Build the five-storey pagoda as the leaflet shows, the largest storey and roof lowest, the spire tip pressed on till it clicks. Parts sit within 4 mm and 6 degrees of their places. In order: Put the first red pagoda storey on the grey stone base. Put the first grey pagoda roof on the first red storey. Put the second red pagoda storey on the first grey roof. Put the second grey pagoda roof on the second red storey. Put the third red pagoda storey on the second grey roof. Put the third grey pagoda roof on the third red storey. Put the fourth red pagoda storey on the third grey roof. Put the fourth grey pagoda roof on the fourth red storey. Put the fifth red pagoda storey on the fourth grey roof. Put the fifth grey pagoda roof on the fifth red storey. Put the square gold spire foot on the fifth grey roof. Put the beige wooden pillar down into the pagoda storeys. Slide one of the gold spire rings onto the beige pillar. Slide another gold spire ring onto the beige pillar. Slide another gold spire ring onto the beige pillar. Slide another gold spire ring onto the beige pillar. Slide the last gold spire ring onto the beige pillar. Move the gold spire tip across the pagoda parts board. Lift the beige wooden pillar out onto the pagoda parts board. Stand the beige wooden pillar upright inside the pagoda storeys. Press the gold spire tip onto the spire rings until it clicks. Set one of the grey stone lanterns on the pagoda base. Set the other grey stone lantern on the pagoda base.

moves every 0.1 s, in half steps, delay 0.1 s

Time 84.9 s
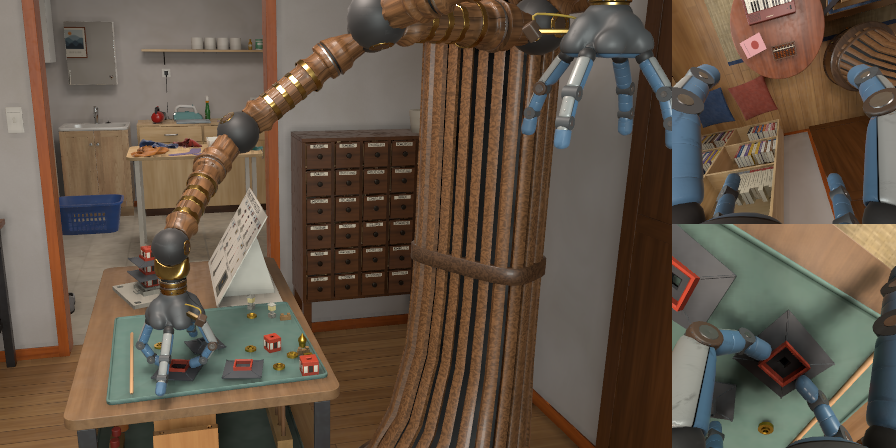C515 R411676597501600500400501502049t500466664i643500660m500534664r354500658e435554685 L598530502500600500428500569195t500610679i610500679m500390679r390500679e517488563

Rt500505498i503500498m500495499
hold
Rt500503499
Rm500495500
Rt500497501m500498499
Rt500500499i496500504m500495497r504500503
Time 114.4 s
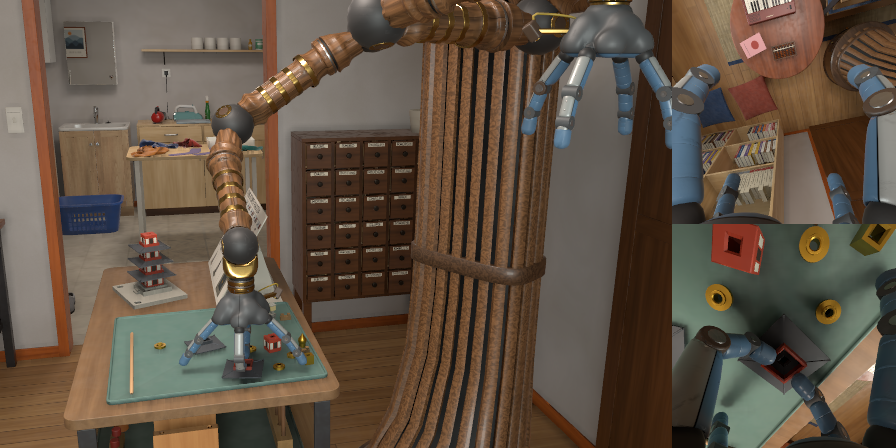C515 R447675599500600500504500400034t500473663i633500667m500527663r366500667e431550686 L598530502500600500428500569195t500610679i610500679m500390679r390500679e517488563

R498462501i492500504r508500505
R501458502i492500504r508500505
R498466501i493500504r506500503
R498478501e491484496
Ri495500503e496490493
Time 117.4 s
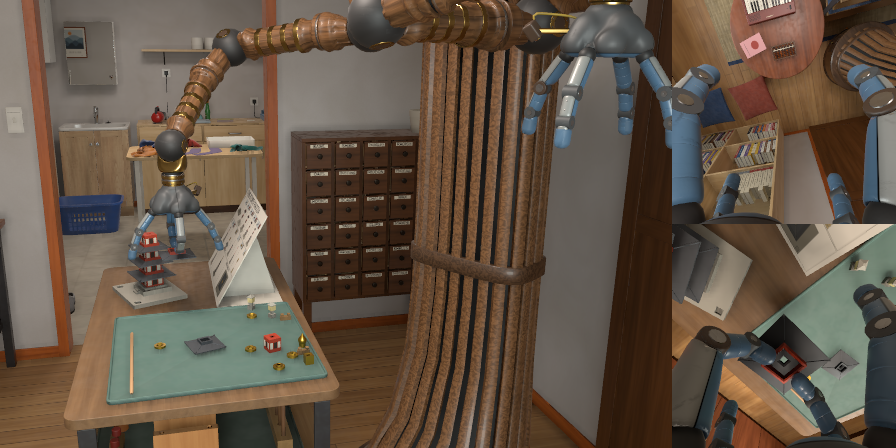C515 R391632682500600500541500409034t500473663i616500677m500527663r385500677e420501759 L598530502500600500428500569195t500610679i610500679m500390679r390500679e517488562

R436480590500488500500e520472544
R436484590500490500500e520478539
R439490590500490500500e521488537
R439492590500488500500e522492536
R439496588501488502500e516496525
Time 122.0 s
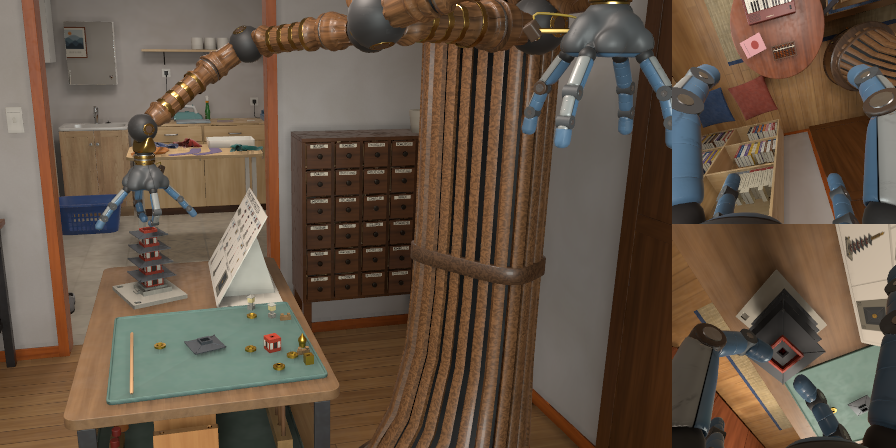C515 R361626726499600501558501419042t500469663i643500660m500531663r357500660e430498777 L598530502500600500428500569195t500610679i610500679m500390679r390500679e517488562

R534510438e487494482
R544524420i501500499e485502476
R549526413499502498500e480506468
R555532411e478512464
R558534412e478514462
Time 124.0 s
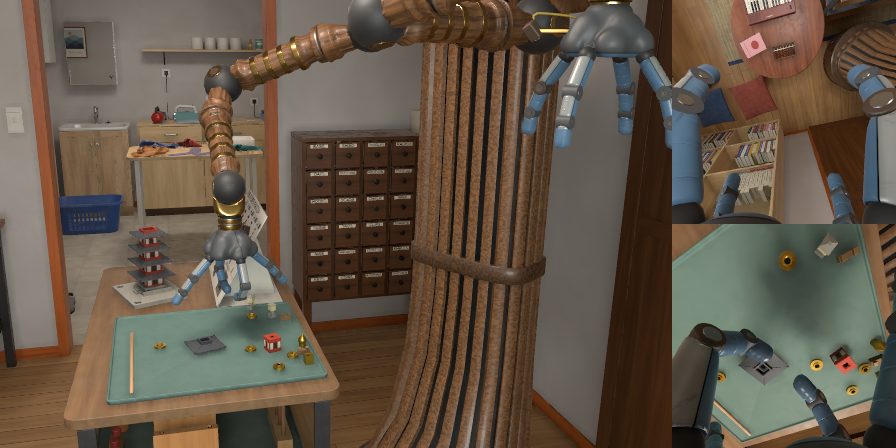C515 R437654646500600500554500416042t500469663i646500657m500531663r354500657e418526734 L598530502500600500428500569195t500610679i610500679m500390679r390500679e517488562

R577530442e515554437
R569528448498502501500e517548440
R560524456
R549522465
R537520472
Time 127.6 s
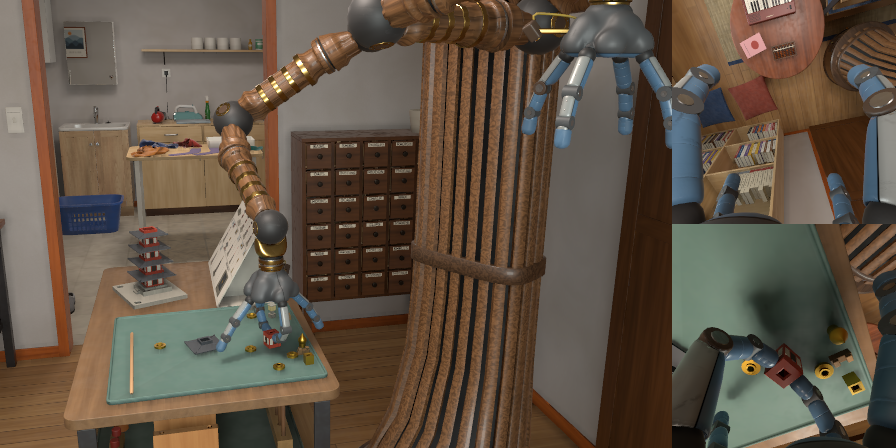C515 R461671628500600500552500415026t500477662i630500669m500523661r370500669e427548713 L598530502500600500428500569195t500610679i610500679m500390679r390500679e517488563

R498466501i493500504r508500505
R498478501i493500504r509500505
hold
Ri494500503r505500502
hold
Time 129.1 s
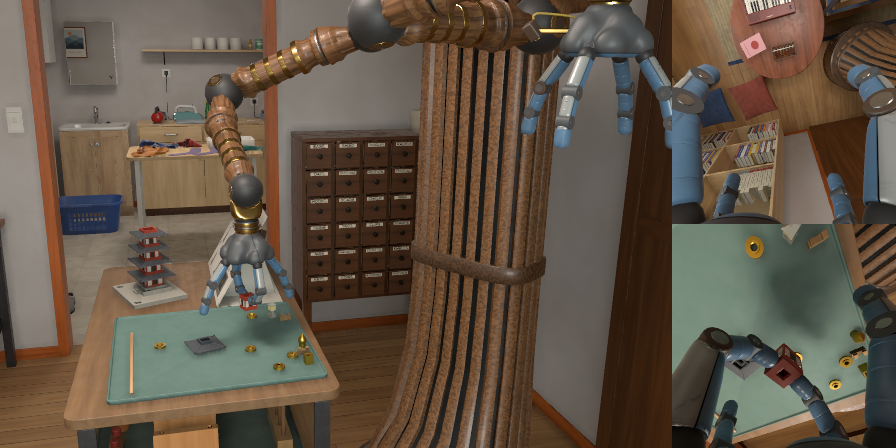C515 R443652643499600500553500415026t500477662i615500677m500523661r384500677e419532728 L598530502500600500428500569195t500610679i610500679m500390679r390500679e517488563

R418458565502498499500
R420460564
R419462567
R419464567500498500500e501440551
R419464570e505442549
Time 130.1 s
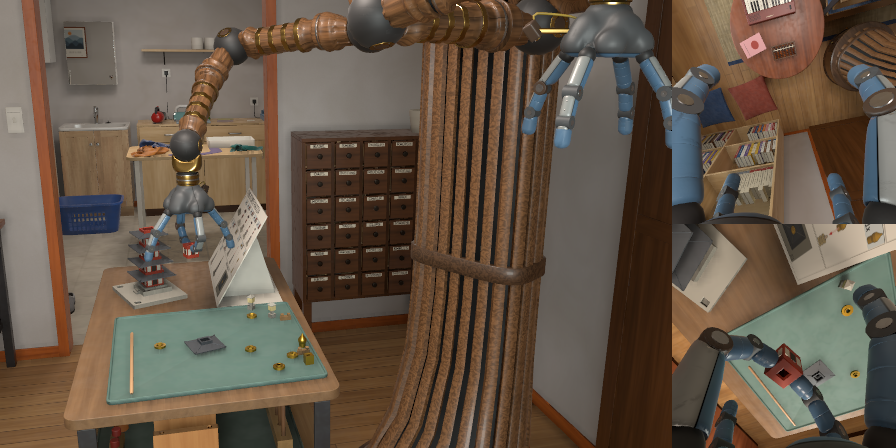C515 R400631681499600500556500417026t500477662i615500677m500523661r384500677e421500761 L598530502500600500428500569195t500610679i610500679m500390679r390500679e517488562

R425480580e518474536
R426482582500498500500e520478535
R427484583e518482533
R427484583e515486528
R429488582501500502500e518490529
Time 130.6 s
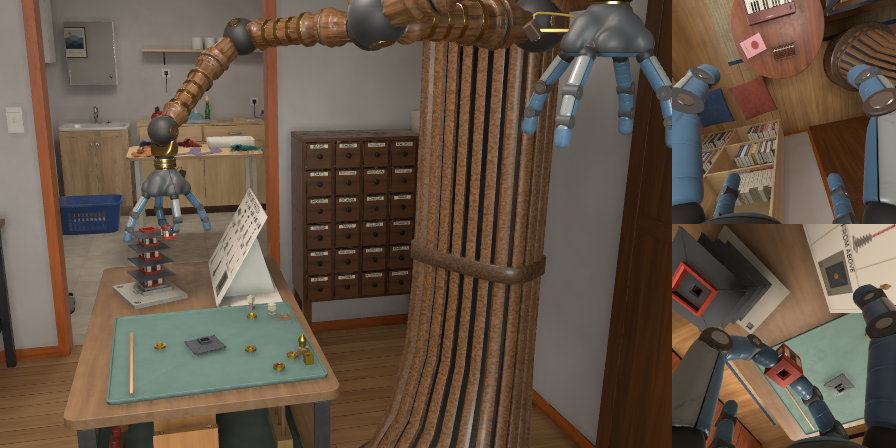C515 R380625704500600500557500418026t500477662i615500677m500523661r384500677e426493772 L598530502500600500428500569195t500610679i610500679m500390679r390500679e517487562

R431484579501498502500e513496520
R439490572e509498514
R446496560
R454498548
R467508537
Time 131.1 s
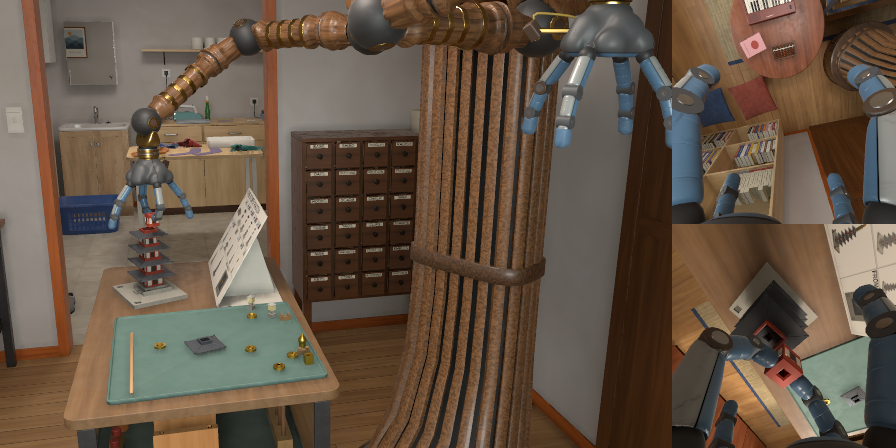C515 R364621723499600500557500418026t500477662i615500677m500523661r384500677e430493777 L598530502500600500428500569195t500610679i610500679m500390679r390500679e517488562

R478514525
R487516513
hold
hold
R497504499
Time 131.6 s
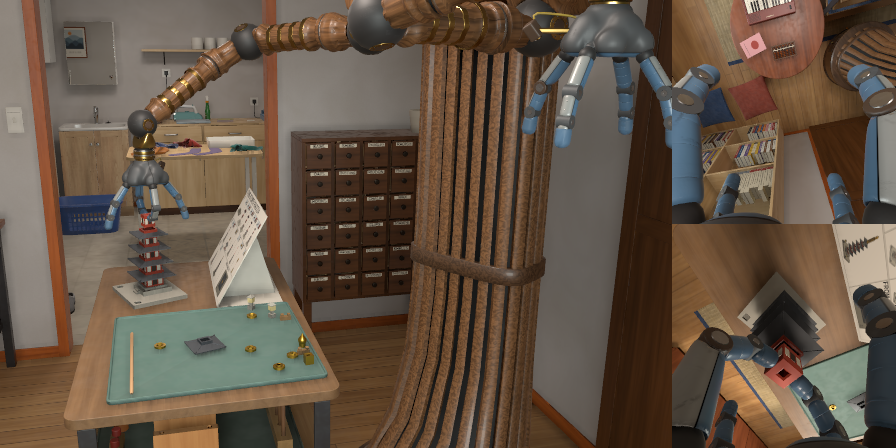C515 R360624728499600500557500418026t500477662i615500677m500523661r384500677e431496778 L598530502500600500428500569195t500610679i610500679m500390679r390500679e517488562

hold
R497504499500498500500
hold
R496508500
R496518500
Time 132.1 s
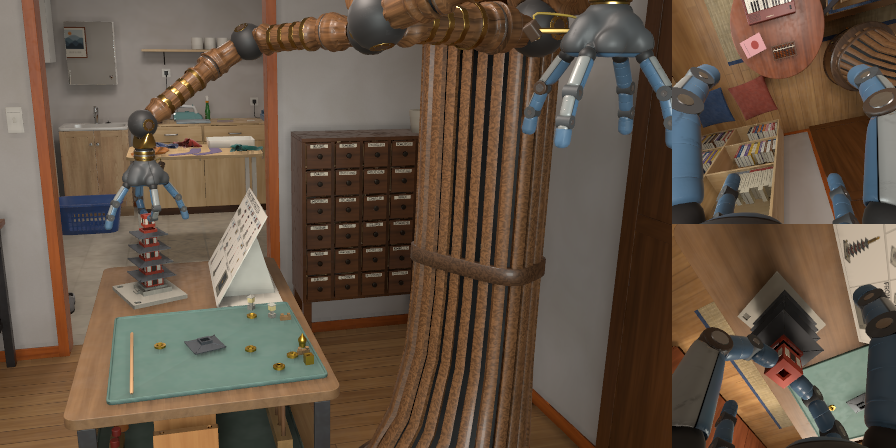C515 R360624728499600500558501419026t500477662i615500677m500523661r384500677e431496778 L598530502500600500428500569195t500610679i610500679m500390679r390500679e517488562

R497524499
R497522499t500508495m500489494
R497516499
hold
R497504502
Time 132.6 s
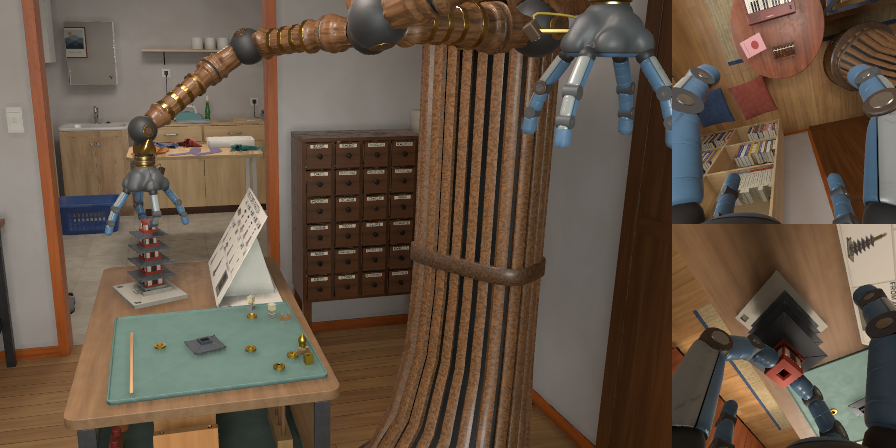C515 R360628728499600500558500419026t500477662i615500677m500523662r384500677e430500777 L598530502500600500428500569195t500610679i610500679m500390679r390500679e517488562

hold
hold
hold
R497504499
R494506499
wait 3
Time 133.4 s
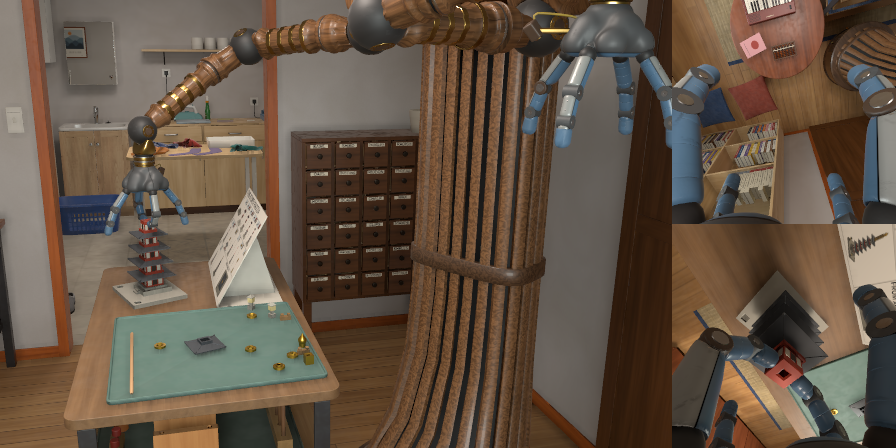C515 R360628728499600500558501419027t500477662i615500677m500524662r384500677e430500777 L598530502500600500428500569195t500610679i610500679m500390679r390500679e517488562

Rt500504498m500494497
Rt500500501m500499500
Rt500499500m500501500
Rt500498500m500501500
Rt500498499m500502499
Rt500497500m500503500
Rt500497500m500504500
Rt500497500i507500497m500502500r493500497
Rt500498500i516500491m500502500r482500490
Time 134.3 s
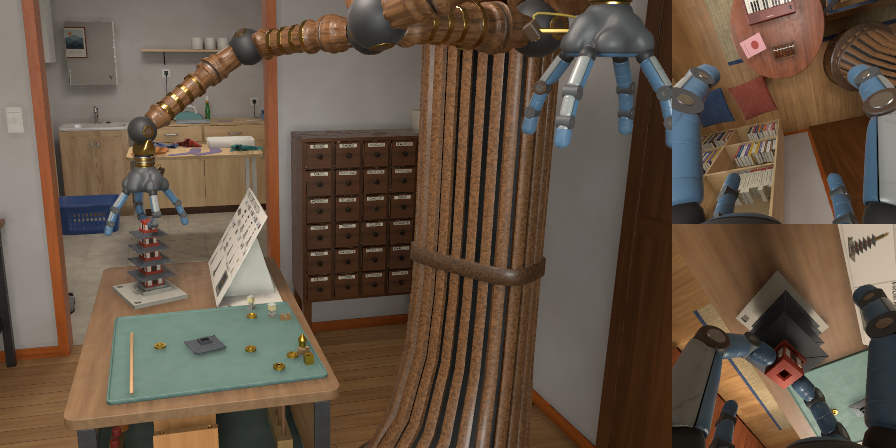C515 R360628728499600500558501419035t500473662i615500677m500528662r384500677e430500777 L598530502500600500428500569195t500610679i610500679m500390679r390500679e517488562

Ri517500490m500501501r480500488
R497496499t500499501i516500490r482500488
R497482499i512500492r487500491
R500472496i510500493r491500493
R505468485i508500493r495500496e499466503
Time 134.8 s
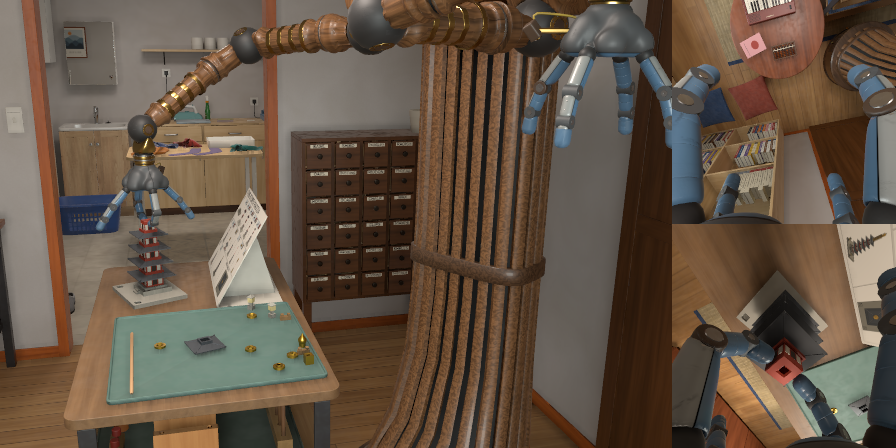C515 R360626728499600500558501419039t500471663i637500664m500530663r359500662e430499778 L598530502500600500428500569195t500610679i610500679m500390679r390500679e517488562

R515474464499500498500e495468496
R527486441i503500497r497500497e489474486
R538502424r498500498
R544516416502502499500
R548528411r497500497e478506464
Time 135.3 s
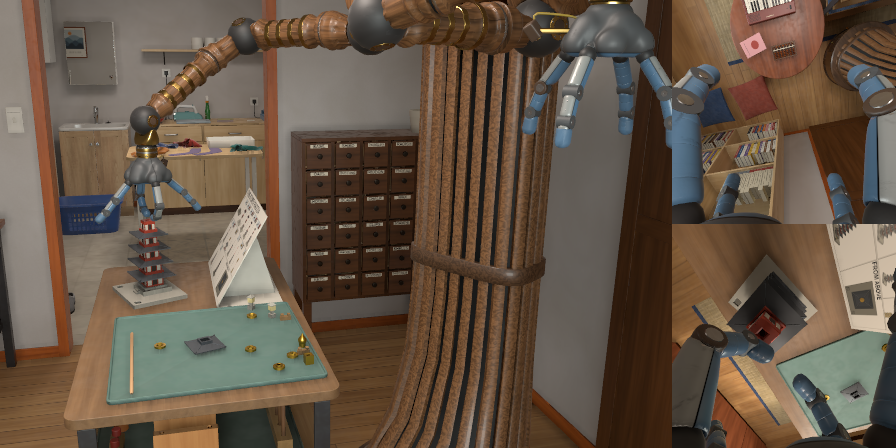C515 R366620715499600500558500418039t500470663i645500658m500530663r356500659e428492775 L598530502500600500428500569195t500610679i610500679m500390679r390500679e517488562

R551538412499502498500r497500497e477516460
R550542414499502498500e475522457
R550544414499502498500e476524454
R550544414e476528451
R548542415e478532446
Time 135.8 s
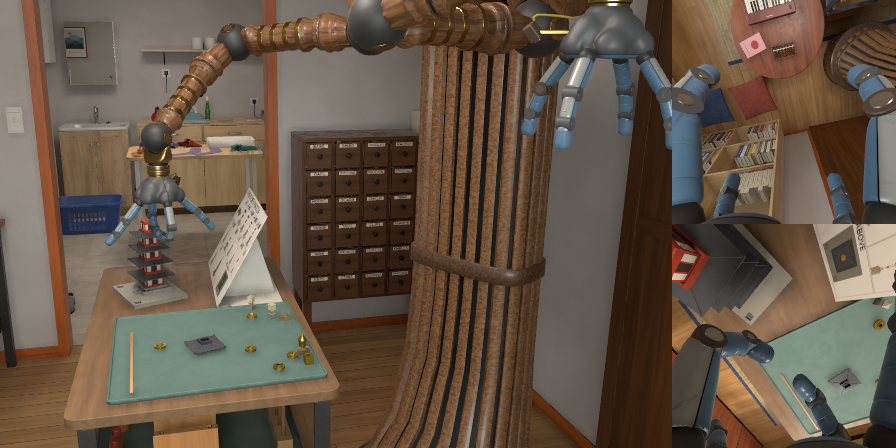C515 R381630691500600500556500417039t500470663i646500657m500530663r356500660e422498764 L598530502500600500428500569195t500610679i610500679m500390679r390500679e517489562

R551550416500502500500e480542442
R549548417e483538442
R552550418e484544437
R552550418499500498500e487546435
R551548419499502498500e490546431
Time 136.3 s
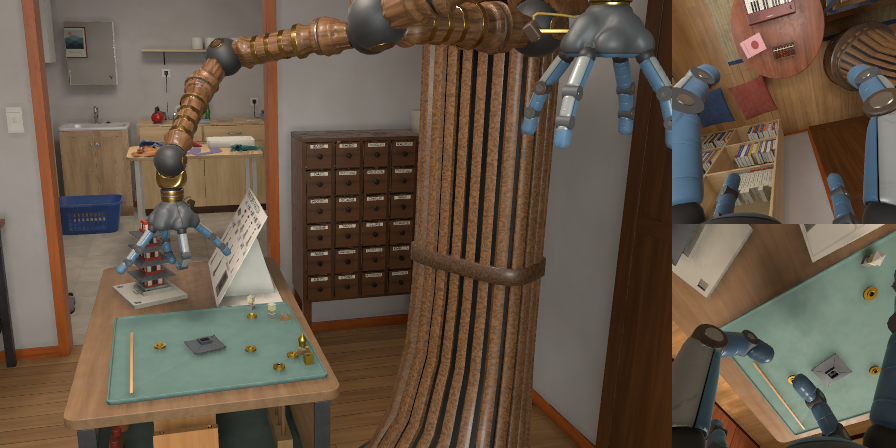C515 R395642668500600500555501416039t500470663i646500657m500530663r356500660e416509747 L598530502500600500428500569195t500610679i610500679m500390679r390500679e517488562

R551548419e493548429
R549548420e496550427
R548546423500502500500e500546429
R545542429e504544431
R539538438e507538439
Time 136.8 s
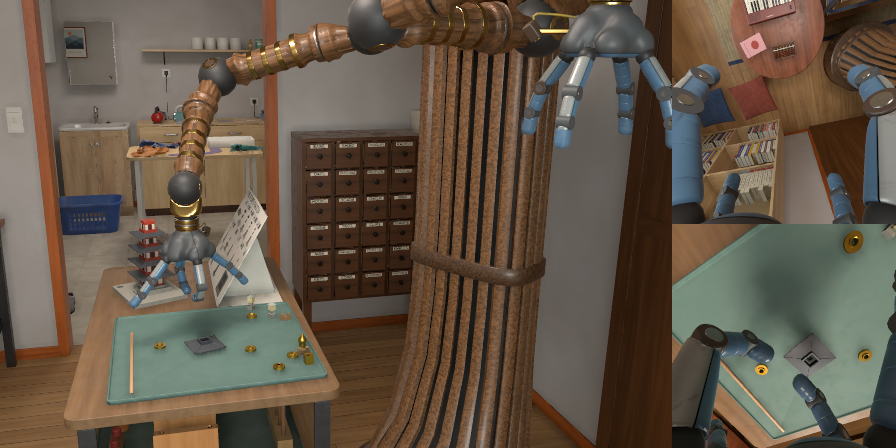C515 R410655645501600501553500415039t500470663i646500657m500530663r356500660e415522728 L598530502500600500428500569195t500610679i610500679m500390679r390500679e517488562

R531534448498500501500e508532448
R525530461e507526458
R516524473
R509518485
R503512493
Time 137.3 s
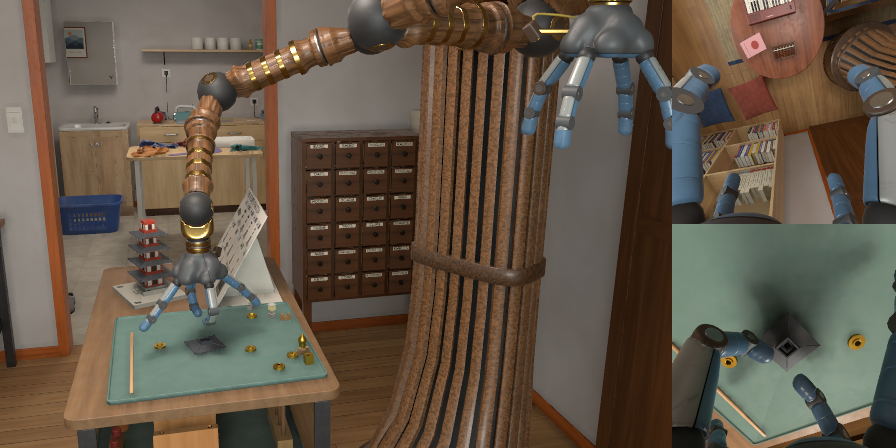C515 R418664632500600501553500415039t500470663i646500657m500530663r356500660e417531715 L598530502500600500428500569195t500610679i610500679m500390679r390500679e517488562

hold
hold
hold
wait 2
R499500503
hold
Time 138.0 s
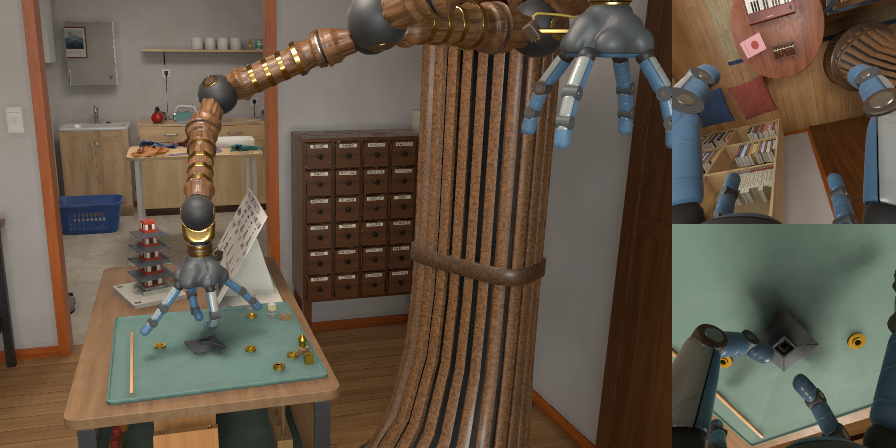C515 R419665631500600500553500415039t500470663i646500657m500530663r356500660e417532714 L598530502500600500428500569195t500610679i610500679m500390679r390500679e517488562

hold
hold
R499516503500502500500t500501500m500499500r498500498
R499532503500504500500t500503498i498500502m500495497r499500499
R501544502500504500500t500502500i501500500m500498500r497500497
R498546501t500502499i500500501m500497499r497500497
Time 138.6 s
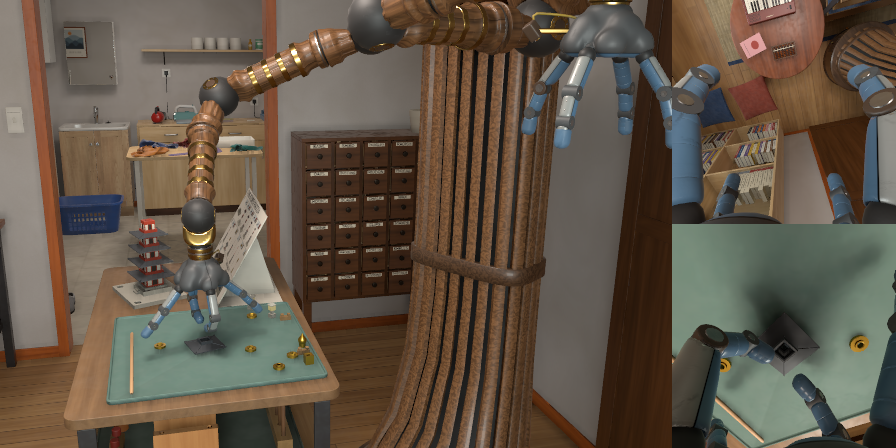C515 R419668631500600500552500415037t500472662i645500658m500528662r357500661e418534714 L598530502500600500428500569195t500610679i610500679m500390679r390500679e517488562

R499536503t500505498i494500505m500493497r501500500
R499522503t500501500i499500500m500499500r497500497
R498512501t500503499i499500500m500496498r498500498
Rt500498502i507500494m500503503r495500496
Rr495500496
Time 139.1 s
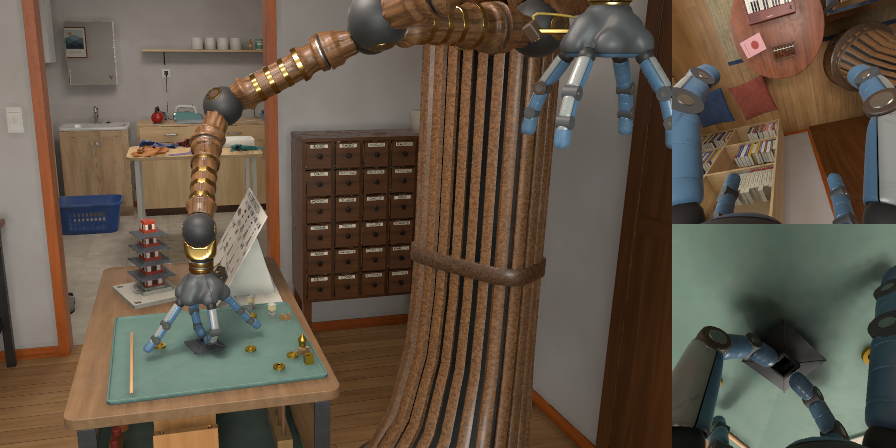C515 R419676631500600500551500414028t500475661i639500664m500523661r360500663e421540712 L598530502500600500428500569195t500610679i610500679m500390679r390500679e517488562

Ri508500493
Rt500502501i503500497m500498501r496500496
Rt500505500m500495500
Rt500505500m500495500
Rt500505500m500494500r497500497
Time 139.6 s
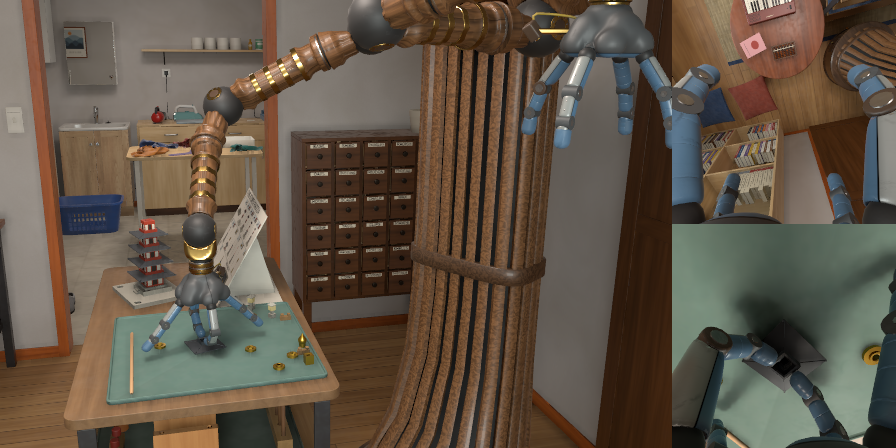C515 R419676631500600500551500414027t500476663i646500658m500523663r357500660e421540712 L598530502500600500428500569195t500610679i610500679m500390679r390500679e517488562

Rt500502500m500498500
Rt500502498i499500501m500497497r497500497
Rt500503497i494500505m500494495r500500499
Ri492500506r502500501
R498500501t500504497i492500506m500493496r502500502
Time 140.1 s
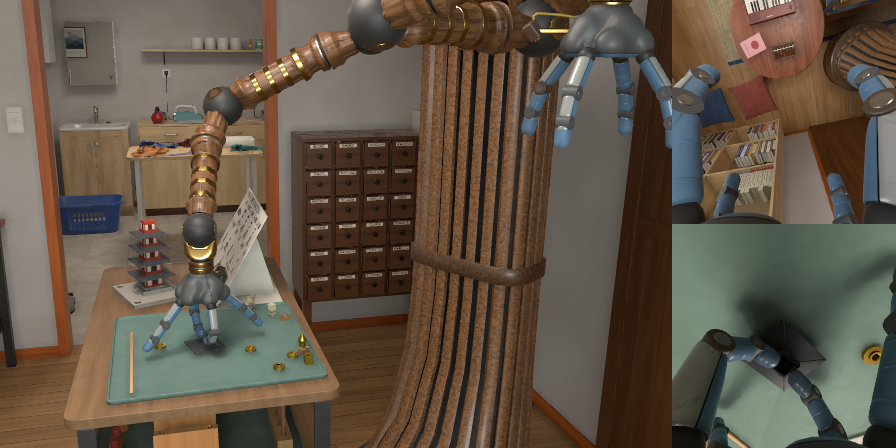C515 R419676631500600500551500414022t500479663i644500659m500521663r360500662e421540712 L598530502500600500428500569195t500610679i610500679m500390679r390500679e517488562

R498488501t500505497i492500506r502500501
R498474501i492500505m500492496r502500501e488476500
R498462501t500506497i492500505m500491495r503500502
R498458501t500506496i492500505m500491494r501500501
R499466503i493500504
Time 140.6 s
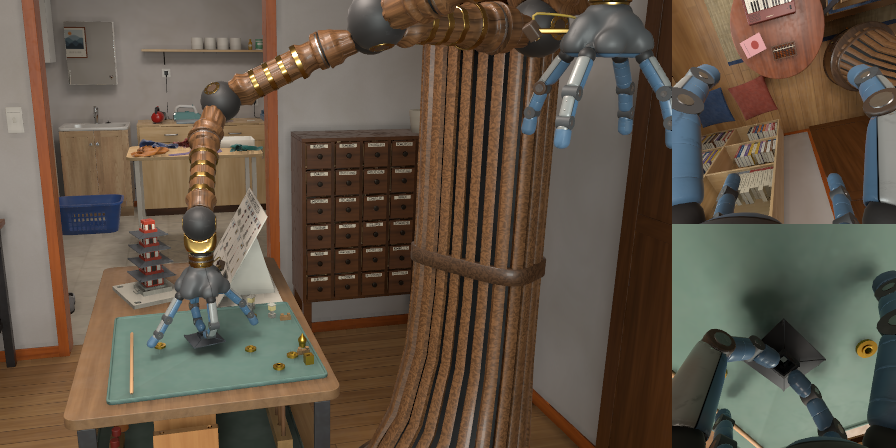C515 R419670631500600500551500414022t500479663i631500668m500521664r371500671e419536713 L598530502500600500428500569195t500610679i610500679m500390679r390500679e517488562

R498478501i492500504r499500499
R498490501i493500504
hold
Ri495500503
hold
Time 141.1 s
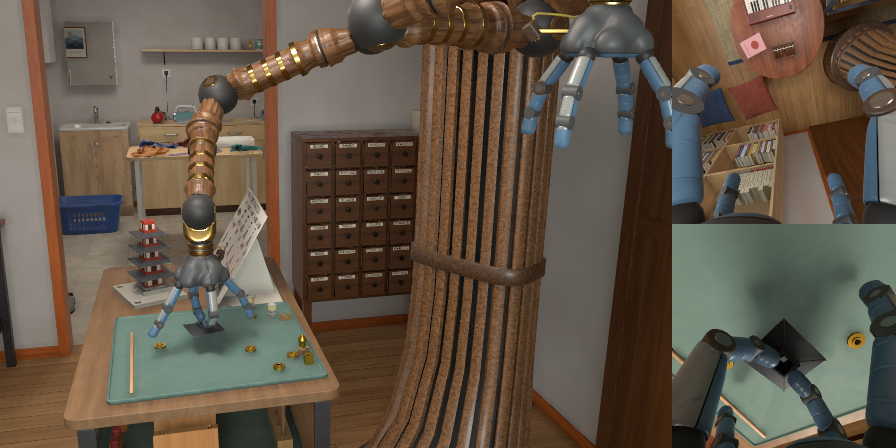C515 R419664631500600500551500414022t500479663i620500675m500521663r375500673e418532715 L598530502500600500428500569195t500610679i610500679m500390679r390500679e517488562

hold
R494492509i498500501r496500497
R487482520
R475472539
R465464557e489458550
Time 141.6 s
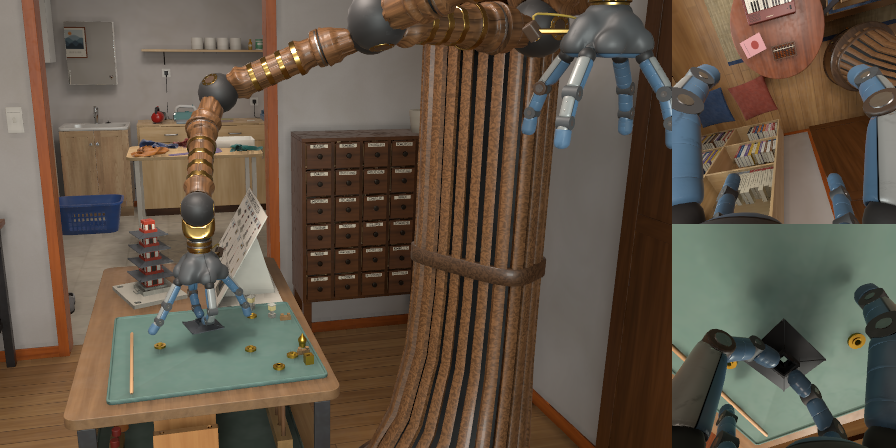C515 R418662633500600500551500414022t500479663i617500677m500521663r377500675e417531717 L598530502500600500428500569195t500610679i610500679m500390679r390500679e517488562

R456454573499498498500e489448566
R448448580e492444571
R449448584500498500500e496444569
R448448582500498500500e500444568
R448450582e505444568
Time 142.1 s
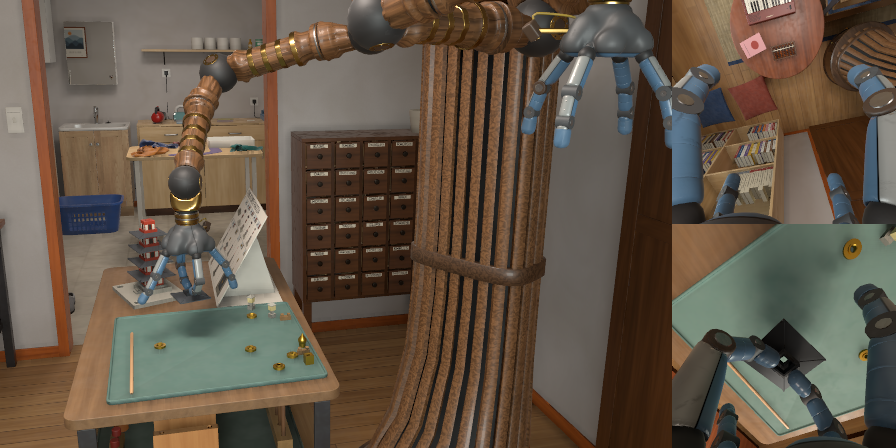C515 R406649652499600500552500415022t500479663i616500677m500521663r377500675e415517736 L598530502500600500428500569195t500610679i610500679m500390679r390500679e517488562

R448448582502498499500
R448448582
R448450582501498497500
R446450583499498498500e517448558
R444450584500498500500e519450552
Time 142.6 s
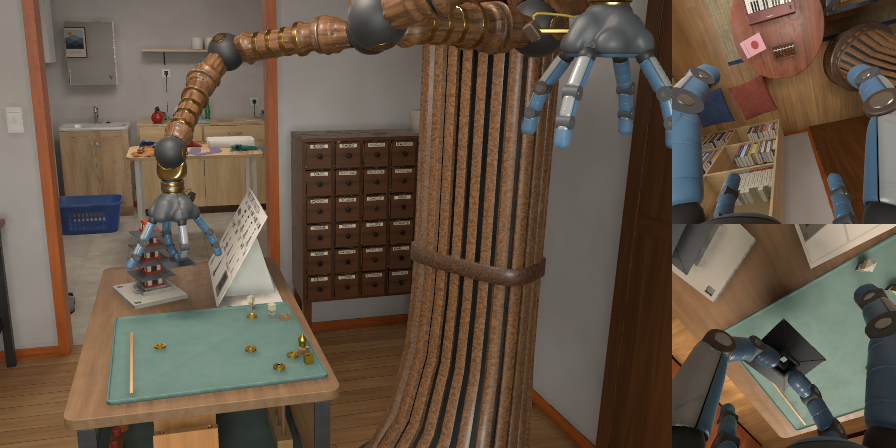C515 R392634675500600500554500416022t500479663i616500677m500521663r377500675e418503755 L598530502500600500428500569195t500610679i610500679m500390679r390500679e517488562

R446454583e521458548
R445456586500498500500e523462547
R444460587e525464548
R444464587502498499500e523474540
R444470587502498499500e522480536
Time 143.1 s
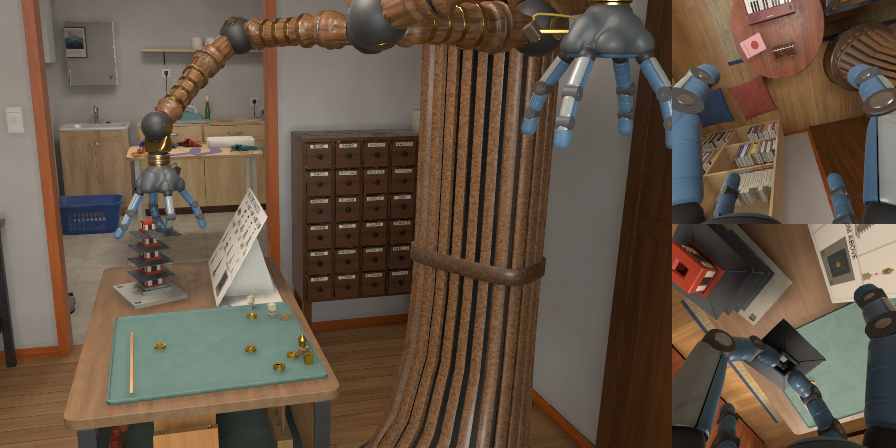C515 R378621699500600499556500417022t500479663i616500677m500521663r377500675e425491770 L598530502500600500428500569195t500610679i610500679m500390679r390500679e517488562

R445482586499498498500e520490532
R447488578500498500500e516496525
R454496566e514502519
R463504554e511504514
R472512541500498500500e503508505
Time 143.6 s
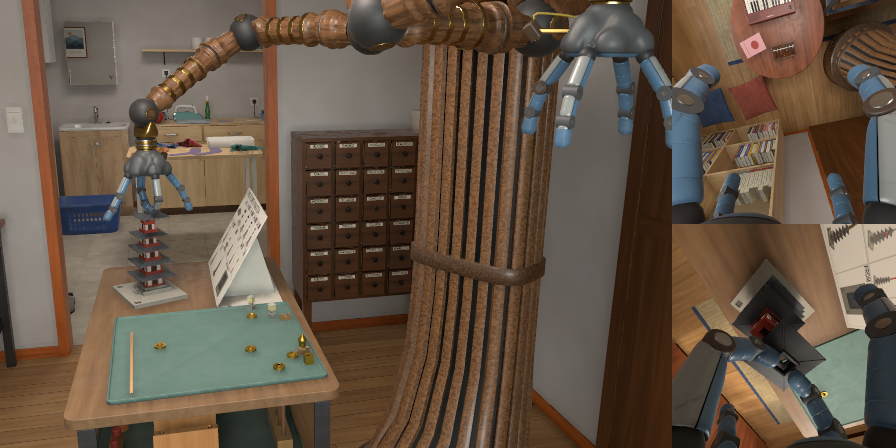C515 R364615721500600499557499418022t500479663i616500677m500521663r377500675e430490778 L598530502500600500428500569195t500610679i610500679m500390679r390500679e517488562

R481516526
R491516513
R495512503
hold
hold
